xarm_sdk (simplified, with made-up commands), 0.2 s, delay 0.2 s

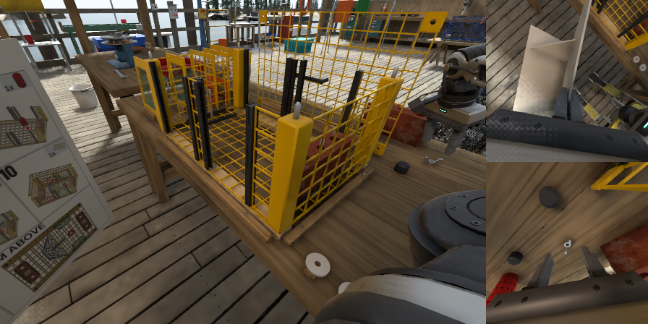R 143 -769 794, -12 -23 -97, 89 -46 0, 54. L 362 128 1028, 19 -29 -94, -83 -56 0, 3. Base. Head -40 36. Camera 107 -56 1085, 62 -52 -59, -64 -77 0
right.set_servo_cartesian([142.9, -769.1, 793.6, 179.9, 15.1, 62.3])
right.set_gripper_position(419)
left.set_servo_cartesian([361.6, 128.1, 1027.9, 179.7, -19.9, -56.1])
left.set_gripper_position(21)
base.move(0.0, 0.0, 0.0)
head.move(-40.0, 36.0)

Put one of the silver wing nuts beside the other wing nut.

right.set_servo_cartesian([138.8, -777.6, 773.7, 179.9, 15.1, 60.7])
left.set_servo_cartesian([361.4, 128.2, 1028.8, 179.8, -19.9, -56.1])
left.set_gripper_position(1)
base.move(0.2, 0.0, 0.0)
